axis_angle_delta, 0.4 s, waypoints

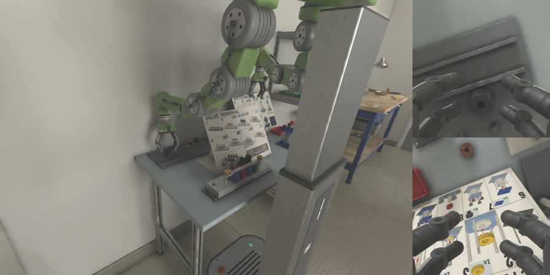R 482 -433 284, 0 0 -100, 35 94 0, 42, tips 19 -29 147, 18 29 147, -18 28 147, -18 -28 147. L 526 215 58, -20 7 -98, 35 94 0, 41, tips 19 29 147, 18 -28 147, -18 -29 147, -18 28 147. Base. Camera -329 688 551, 69 -60 -40, -64 -77 4

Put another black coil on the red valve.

right position: 0.0 0.0 0.0; gripper: 4.2; thumb: 0.0 0.0 0.0; index: 0.0 0.0 0.0; middle: 0.0 0.0 0.0; ring: 0.0 0.0 0.0
left position: 0.0 -0.1 -2.2; rotation: 0.12 -0.99 -0.09 0.6; gripper: 4.1; thumb: 0.0 0.0 0.0; index: 0.0 0.0 0.0; middle: 0.0 0.0 0.0; ring: 0.0 0.0 0.0
